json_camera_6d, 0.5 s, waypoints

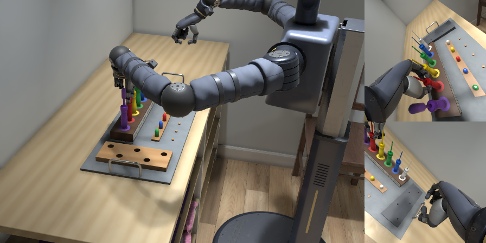R 10 -323 1826, -5 87 49, -100 -3 -4, 11, tips 17 28 106, 18 66 108, 6 44 74, -10 40 66, -21 39 59. L -193 -85 1562, -6 87 49, 1 49 -87, 17, tips 15 -31 124, 24 -64 125, 7 -62 125, -10 -42 56, -22 -42 51. Base. Camera 854, 5 -87 -50
{"right": {"position": [0.010, -0.323, 1.826], "rotation": [0.016, 0.495, -0.869, -0.999, -0.032, -0.037], "gripper": 0.011, "thumb": [0.017, 0.028, 0.106], "index": [0.018, 0.066, 0.108], "middle": [0.006, 0.044, 0.074], "ring": [-0.010, 0.040, 0.066], "little": [-0.021, 0.039, 0.059]}, "left": {"position": [-0.193, -0.085, 1.562], "rotation": [0.998, 0.054, 0.036, 0.005, 0.490, -0.872], "gripper": 0.017, "thumb": [0.015, -0.031, 0.124], "index": [0.024, -0.064, 0.125], "middle": [0.007, -0.062, 0.125], "ring": [-0.010, -0.042, 0.056], "little": [-0.022, -0.042, 0.051]}, "base": [0.000, 0.000, 0.000]}

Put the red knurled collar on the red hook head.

{"right": {"position": [0.010, -0.323, 1.826], "rotation": [0.016, 0.495, -0.869, -0.999, -0.031, -0.037], "gripper": 0.012, "thumb": [0.017, 0.028, 0.106], "index": [0.018, 0.066, 0.108], "middle": [0.006, 0.044, 0.075], "ring": [-0.010, 0.040, 0.065], "little": [-0.021, 0.039, 0.059]}, "left": {"position": [-0.191, -0.085, 1.562], "rotation": [0.814, -0.182, 0.552, 0.576, 0.380, -0.724], "gripper": 0.023, "thumb": [0.015, -0.028, 0.124], "index": [0.024, -0.067, 0.125], "middle": [0.007, -0.064, 0.125], "ring": [-0.011, -0.041, 0.057], "little": [-0.021, -0.041, 0.052]}, "base": [0.000, 0.000, 0.000]}
